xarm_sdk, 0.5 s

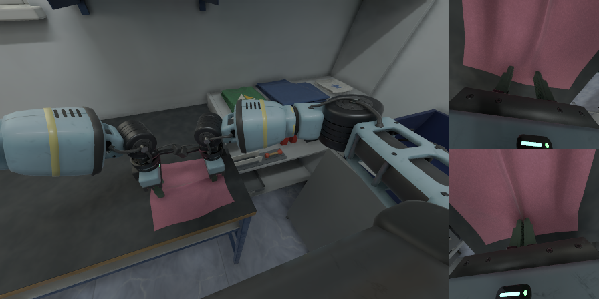R 516 -93 13, 0 -1 -100, 100 -1 0, 3. L 521 85 25, 0 2 -100, -100 0 0, 42. Base. Head -18 45. Camera 185 -25 486, 67 -22 -71, -31 -95 0
right.set_servo_cartesian([516.1, -93.0, 13.4, 179.9, 0.6, 89.6])
right.set_gripper_position(23)
left.set_servo_cartesian([521.4, 85.2, 25.1, -179.7, 0.9, -89.9])
left.set_gripper_position(327)
base.move(0.0, 0.0, 0.0)
head.move(-18.0, 45.1)

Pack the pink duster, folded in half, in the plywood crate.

right.set_servo_cartesian([517.1, -93.2, 9.4, 180.0, 1.1, 89.6])
right.set_gripper_position(44)
left.set_servo_cartesian([523.4, 85.1, 15.2, -180.4, 0.6, -90.4])
base.move(-0.2, -0.1, 0.0)
